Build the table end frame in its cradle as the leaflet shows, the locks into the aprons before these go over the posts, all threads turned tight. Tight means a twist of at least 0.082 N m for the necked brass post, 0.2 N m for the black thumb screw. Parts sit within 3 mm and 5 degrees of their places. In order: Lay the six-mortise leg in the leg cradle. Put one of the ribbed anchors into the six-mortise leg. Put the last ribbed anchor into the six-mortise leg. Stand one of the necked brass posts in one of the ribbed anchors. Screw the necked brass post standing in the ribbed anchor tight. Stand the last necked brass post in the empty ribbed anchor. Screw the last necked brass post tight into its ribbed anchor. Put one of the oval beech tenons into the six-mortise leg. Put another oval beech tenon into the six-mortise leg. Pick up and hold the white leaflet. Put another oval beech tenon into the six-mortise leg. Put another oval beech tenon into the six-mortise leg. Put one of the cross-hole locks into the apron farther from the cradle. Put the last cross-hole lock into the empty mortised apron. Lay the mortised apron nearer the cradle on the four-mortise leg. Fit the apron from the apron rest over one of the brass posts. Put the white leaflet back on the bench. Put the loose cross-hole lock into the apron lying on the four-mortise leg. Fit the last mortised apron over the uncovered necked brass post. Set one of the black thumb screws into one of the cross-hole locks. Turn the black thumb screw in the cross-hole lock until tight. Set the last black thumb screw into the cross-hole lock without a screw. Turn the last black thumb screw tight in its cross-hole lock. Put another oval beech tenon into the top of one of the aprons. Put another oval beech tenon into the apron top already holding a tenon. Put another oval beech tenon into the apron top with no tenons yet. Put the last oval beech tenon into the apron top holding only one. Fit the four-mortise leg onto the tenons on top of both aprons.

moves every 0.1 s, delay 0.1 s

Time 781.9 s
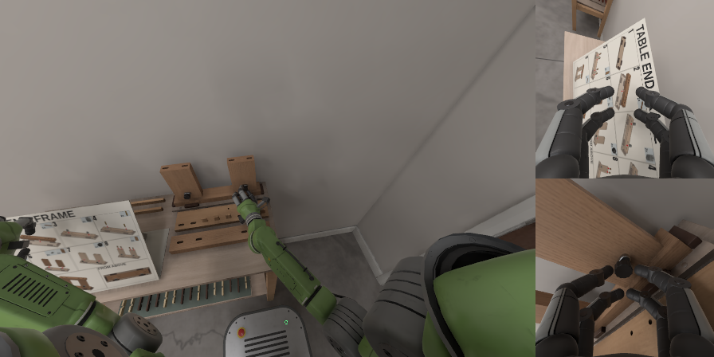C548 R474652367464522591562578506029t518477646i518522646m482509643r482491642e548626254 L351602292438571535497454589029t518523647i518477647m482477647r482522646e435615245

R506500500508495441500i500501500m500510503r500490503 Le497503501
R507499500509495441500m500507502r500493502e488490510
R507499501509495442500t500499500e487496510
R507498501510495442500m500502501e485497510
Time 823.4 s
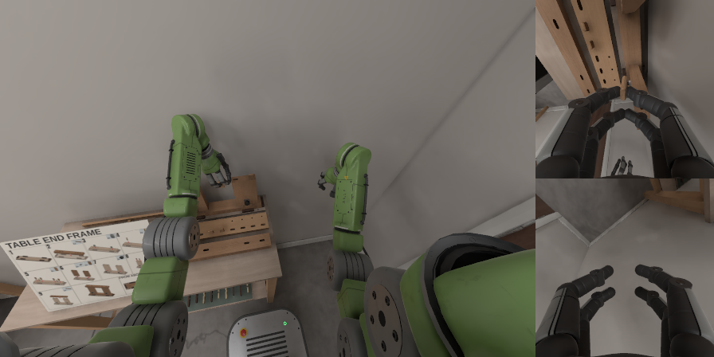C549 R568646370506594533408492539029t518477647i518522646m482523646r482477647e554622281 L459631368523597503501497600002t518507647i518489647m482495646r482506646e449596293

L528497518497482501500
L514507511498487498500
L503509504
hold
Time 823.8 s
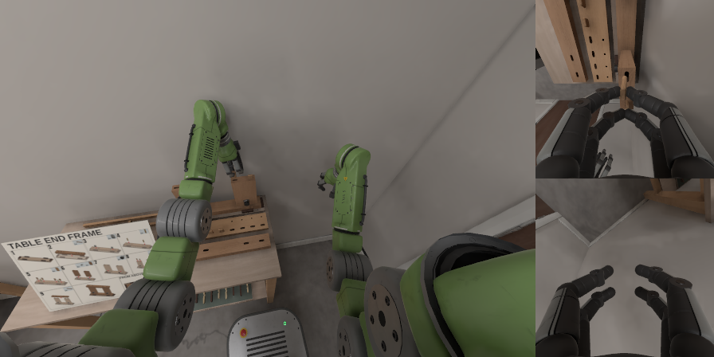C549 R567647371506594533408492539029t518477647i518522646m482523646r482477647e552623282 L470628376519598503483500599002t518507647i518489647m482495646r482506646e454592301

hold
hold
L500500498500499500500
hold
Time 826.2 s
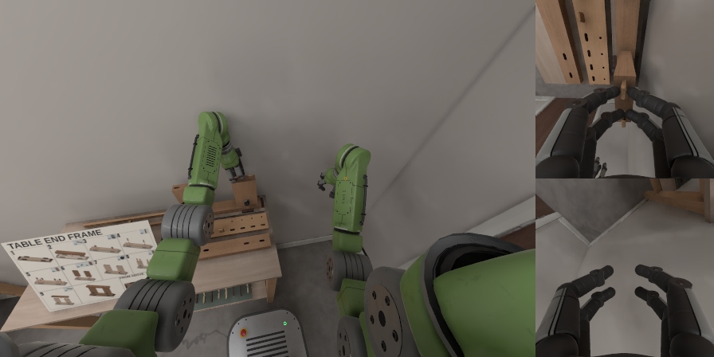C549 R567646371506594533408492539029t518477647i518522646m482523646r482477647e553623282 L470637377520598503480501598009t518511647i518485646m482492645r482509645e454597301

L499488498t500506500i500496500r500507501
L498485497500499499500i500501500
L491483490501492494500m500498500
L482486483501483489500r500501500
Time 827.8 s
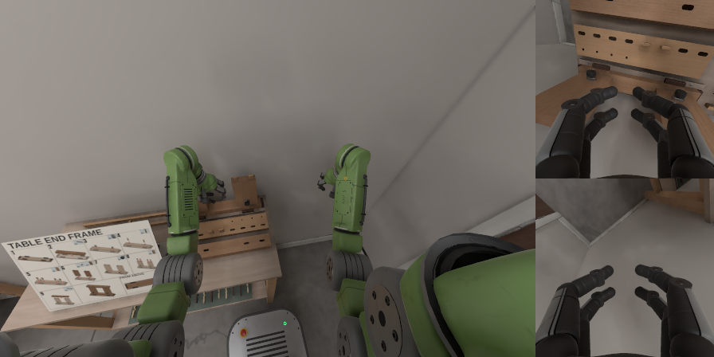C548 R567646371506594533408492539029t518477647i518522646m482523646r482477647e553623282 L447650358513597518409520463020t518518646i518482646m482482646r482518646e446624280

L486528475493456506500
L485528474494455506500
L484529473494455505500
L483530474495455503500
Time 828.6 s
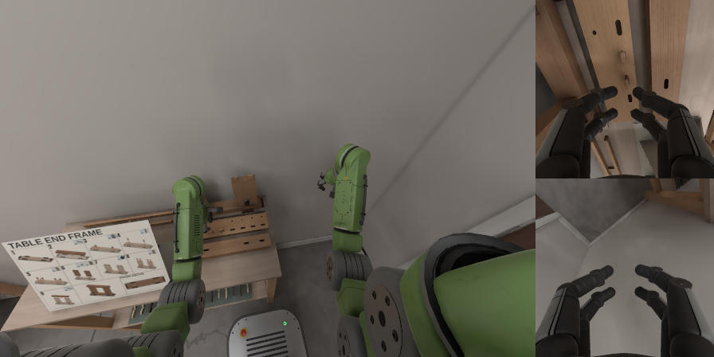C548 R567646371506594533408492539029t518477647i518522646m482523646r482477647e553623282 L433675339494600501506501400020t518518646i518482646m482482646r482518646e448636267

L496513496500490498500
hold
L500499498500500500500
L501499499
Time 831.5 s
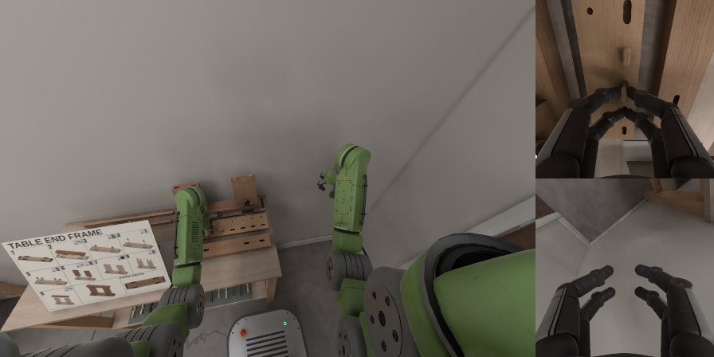C548 R567646371506594533408492539029t518477647i518522646m482523646r482477647e553623282 L433687338496600499518500402004t518508647i518488647m482494646r482507646e447640264

Lm500518490r500482491
L499498499
L499495499r500483491
L500491499
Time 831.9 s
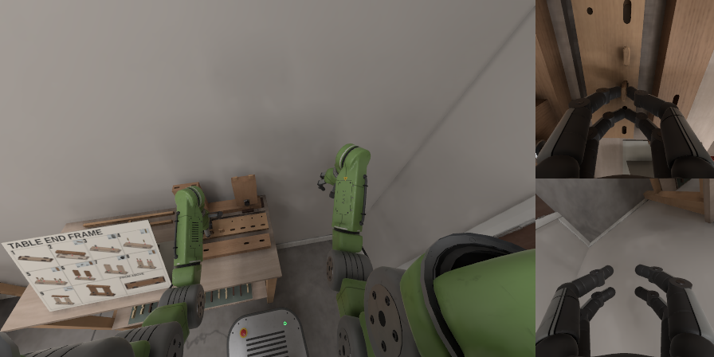C548 R567646371506594533408492539029t518477647i518522646m482523646r482477647e553623282 L432687338496600499518500402002t518508647i518489646m482495646r482506646e447640264

L500486499
L491479499501499502500
L476472500502498505500
L462466501503496509500
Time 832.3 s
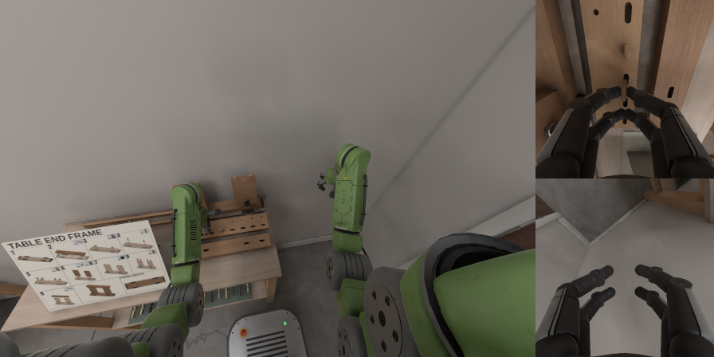C548 R567646371506594533408492539029t518477647i518522646m482523646r482477647e553623282 L430680338494600501519502402002t518508647i518489646m482495646r482506646e446639265

L452463502504494511500
L448462504503492512500
L448460506503489513500
L452457510503487513500
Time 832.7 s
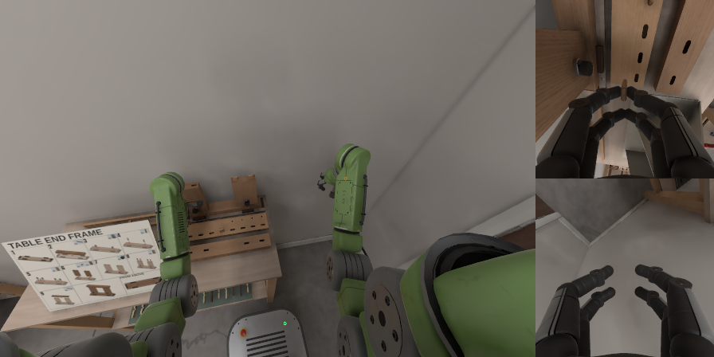C548 R567646371506594533408492539029t518477647i518522646m482523646r482477647e553623282 L410665340479598504527510404002t518508647i518489646m482495646r482506646e443635268

L458452515503486511500
L468448521505491510500
L479444526507499509500
L488448528505510504500
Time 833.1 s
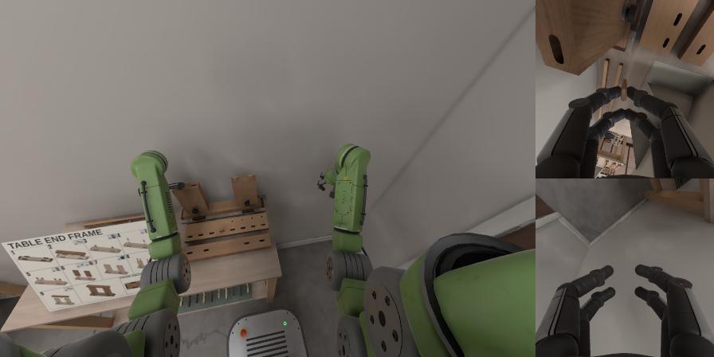C549 R567646371506594533408492539029t518477647i518522646m482523646r482477647e554623282 L394645347465593506539520410002t518508647i518489646m482495646r482506646e437626279

L493455529500519496500
L502469528494520487500
L516482525490513481500
L526493519490506480500
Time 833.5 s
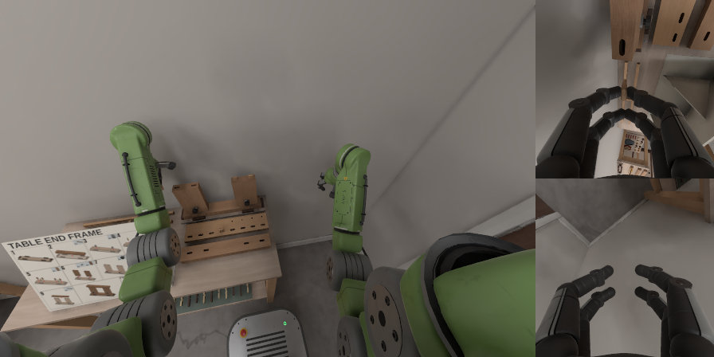C548 R567646371506594533408492539029t518477647i518522646m482523646r482477647e553623282 L393629360476596510520515403002t518508647i518489646m482495646r482506646e431612290

L527501511492501483500
L520504505495500489500
L511502500498500495500
hold
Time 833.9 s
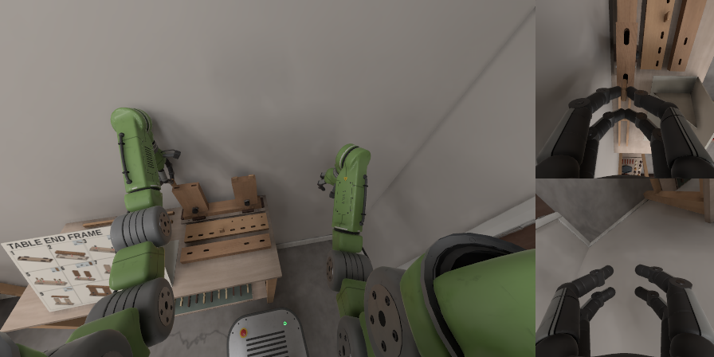C549 R568646370506594533408492539029t518477647i518522646m482523646r482477647e553623281 L403630364496600499519500402002t518508647i518489646m482495646r482506646e429596296

hold
L499500498
L499502498501500500500
L500504498502500499500
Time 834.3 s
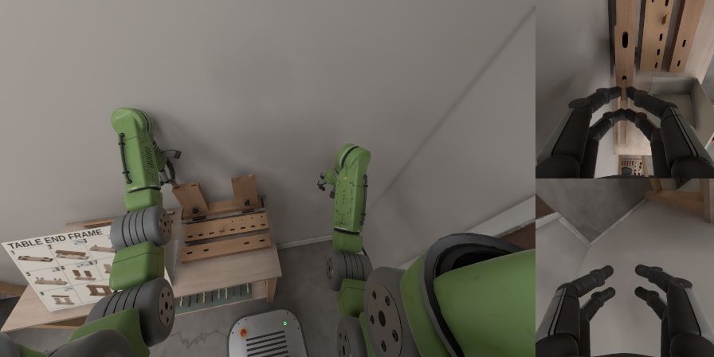C548 R568646371506594533408492539029t518477647i518522646m482523646r482477647e553623282 L403630364496600500519500402002t518508647i518489646m482495646r482506646e429596297

L501505498502500499500
L501506498
L500506498
L500505498
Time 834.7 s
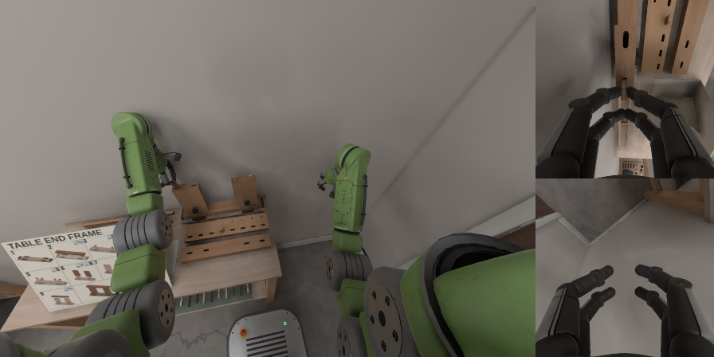C549 R568646371506594533408492539029t518477647i518522646m482523646r482477647e553623282 L403633364497600502519502402002t518508647i518489646m482495646r482506646e429599295

L500505498
L501506499
L500505499
Le503488495
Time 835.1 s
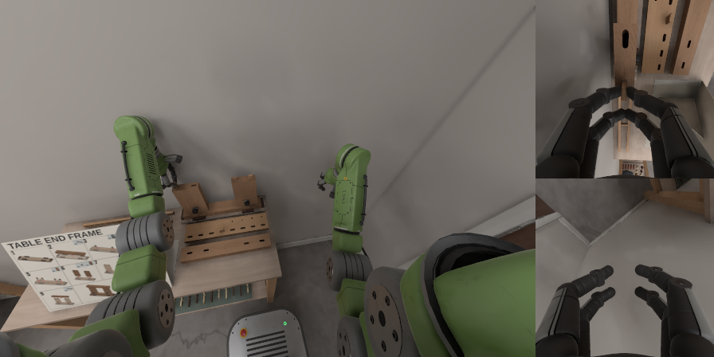C549 R567646371506594533408492539029t518477647i518522646m482523646r482477647e553623282 L403635364497600502519502402002t518508647i518489646m482495646r482506646e429601295

Le502485494
Le502485494
Le503486495
Le503486495
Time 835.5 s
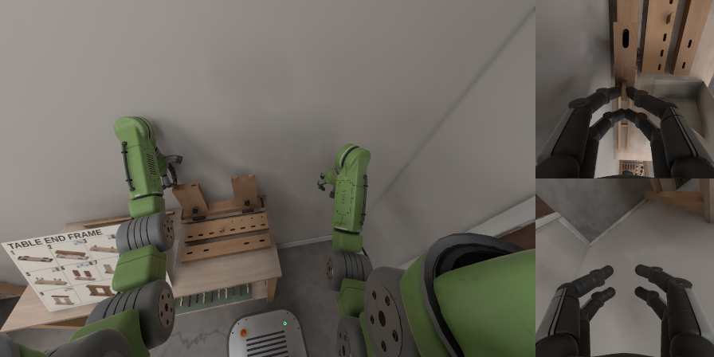C549 R568646371506594533408492539029t518477647i518522646m482523646r482477647e553623282 L403635364497600502519502402002t518508647i518489646m482495646r482506646e429602295

Le503486495
L501499498
Le503486494
hold
Le503486495
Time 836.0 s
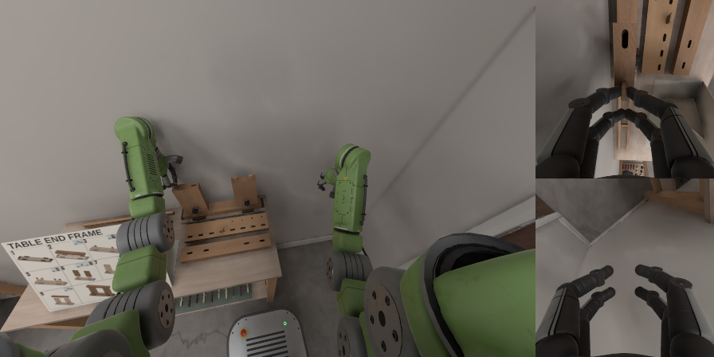C549 R568646371506594533408492539029t518477647i518522646m482523646r482477647e553623282 L403635364497600502519502402002t518508647i518489646m482495646r482506646e429602295

Le503486495
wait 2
L501503499t500489495i500516493m500513493r500487493
L501507499t500496498i500506498m500505498r500495498
L500506498t500501500i500499500m500499500r500501500
L500503498t500501500i500499500m500499500r500501500e501501500
Lt500502500i500498500m500498500r500502500e501499500
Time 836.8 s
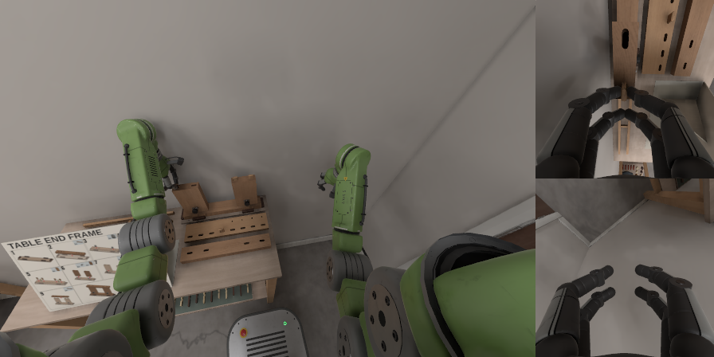C549 R568646371506594533408492539029t518477647i518522646m482523646r482477647e553623282 L403638364497600502519502402004t518509647i518488647m482494646r482507646e429604295

Lt500502500i500498500m500498500r500502500
L501496499t500506500i500495500m500493500r500505500
L500492499t500508499i500493499m500490500r500509500
L500487499i500495499
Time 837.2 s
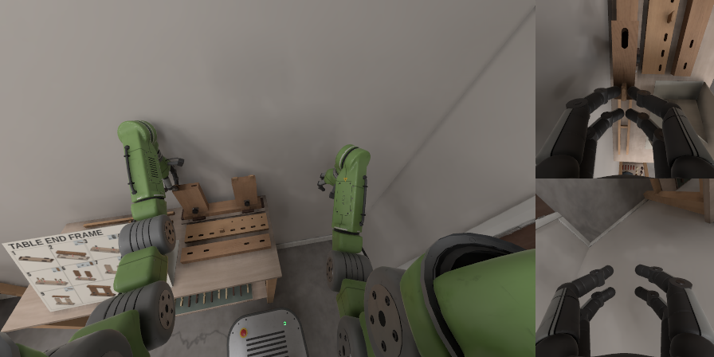C549 R568647371506594533408492539029t518477647i518522646m482523646r482477647e553623282 L403638364497600502519502402010t518512647i518486647m482491646r482510646e430604295

L499485497500502501500t500503500i500498500
L491486493498513503500
L483489489495525504500
L477495484493535506500i500501500m500499500
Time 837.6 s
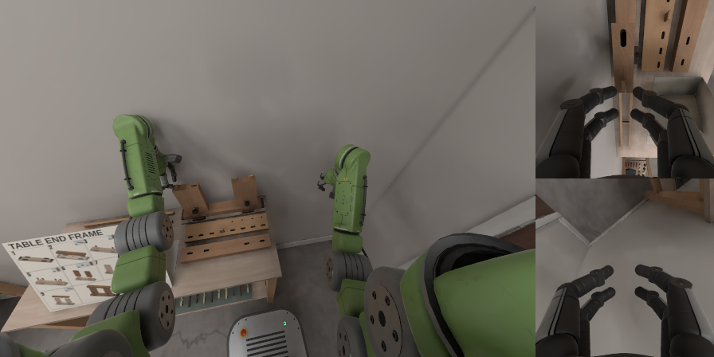C549 R567647371506594533408492539029t518477647i518522646m482523646r482477647e553623282 L402633363495600501512502401021t518518647i518481647m482483646r482517646e429599295

L476501481491540508500r500501501
L479507478489542510500
L487509477489540512500
L506514475491529515500
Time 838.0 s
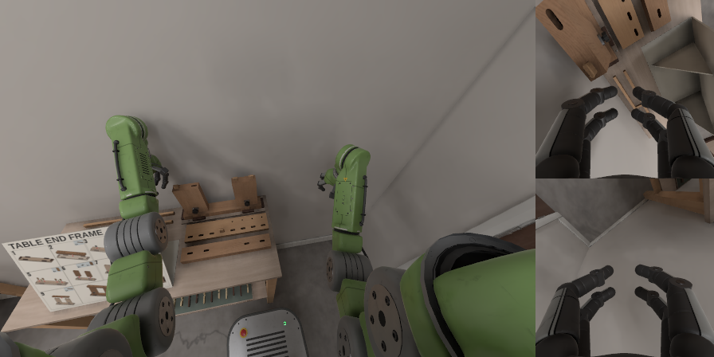C549 R568647371506594533408492539029t518477647i518522646m482523646r482477647e554623282 L392633356484599495460488409020t518518647i518482647m482482646r482518647e429596291

L525518474496515517500
L541522476504498514500
L549526481510485507500
L548535487509481498500
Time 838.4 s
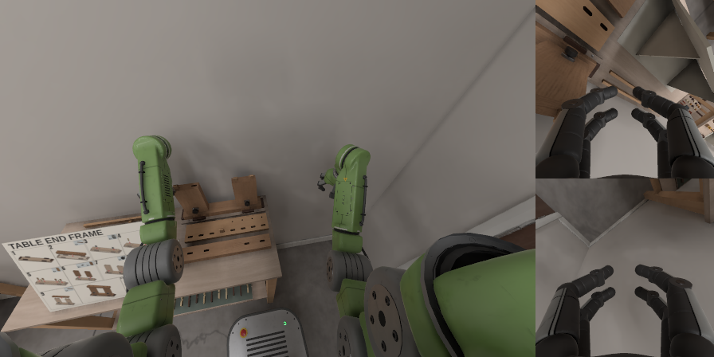C549 R568647371506594533408492539029t518477647i518522646m482523646r482477647e553623282 L399640346463593496443473423020t518518647i518482647m482482646r482518647e440608279

L542543493505483491500
L537549498500488486500
L534550501498490484500
L537548500500485484500
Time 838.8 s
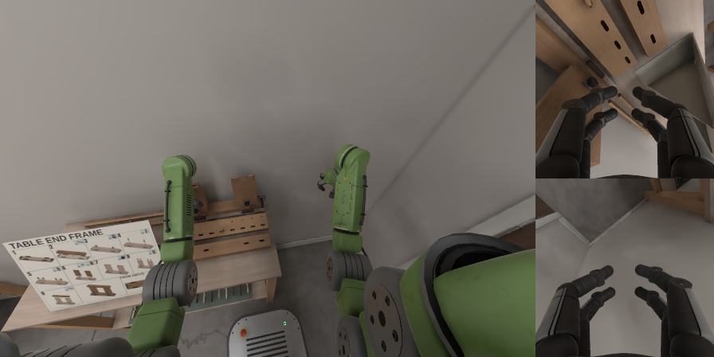C548 R567647371506594533408492539029t518477647i518522646m482523646r482477647e553623282 L417657344471596495460484410020t518518647i518482647m482482646r482518647e446619274

L542542497504477485500
L545532493507469489500
L543524489508464493500
L533518489507469496500
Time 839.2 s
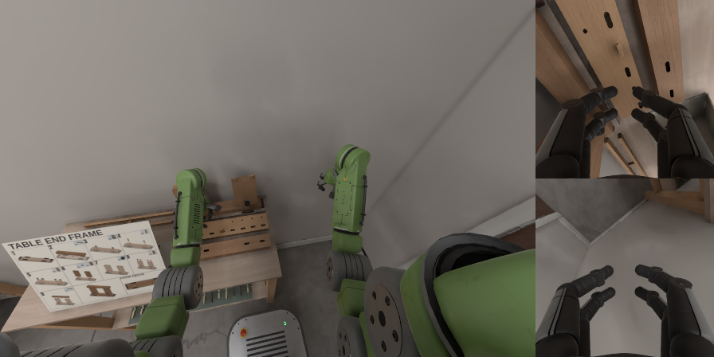C549 R567647371506594533408492539029t518477647i518522646m482523646r482477647e553623281 L434674343492599494486493401020t518518647i518482647m482482646r482518647e448628271

L522515492505479497500
L510509496503490498500
hold
hold
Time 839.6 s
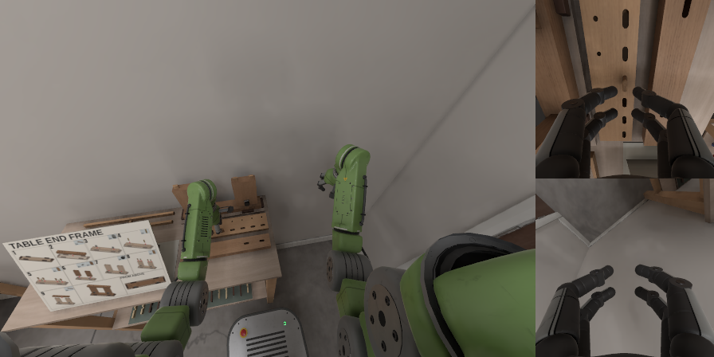C548 R567647371506594533408492539029t518477647i518522646m482523646r482477647e553623282 L444681341497600499518500402020t518518647i518482647m482482646r482518647e450635266

L499499499500500500500
hold
L500500498
L500503498
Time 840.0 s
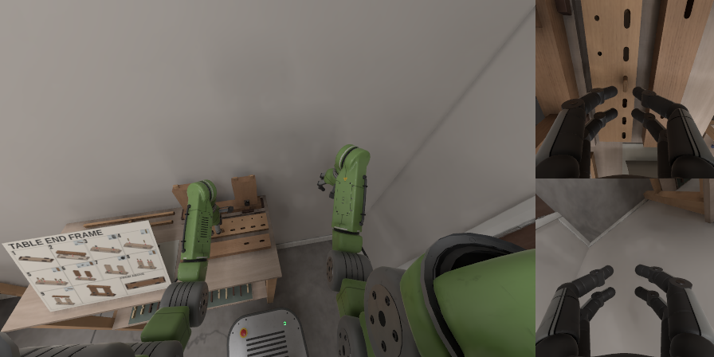C548 R567647371506594533408492539029t518477647i518522646m482523646r482477647e553623282 L444681341497600499518500402020t518518647i518482647m482482646r482518647e450635265

L499508499
L499511499
L499513499
L500511499
